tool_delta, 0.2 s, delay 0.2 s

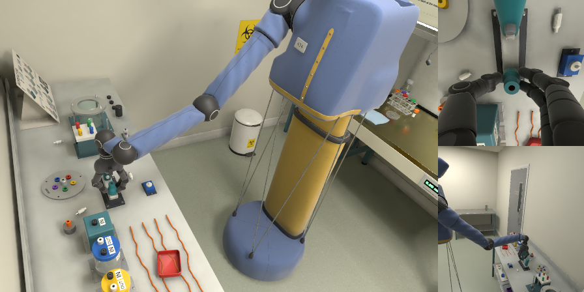R -314 1058 966, 2 100 1, 92 -2 40, 30, tips 0 -29 176, 15 24 178, -15 24 178. Base. Camera 1137, 8 62 78, 99 -14 0

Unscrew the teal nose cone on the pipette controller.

R499501499501501411481t500523492i500485494m500484494 B500500500
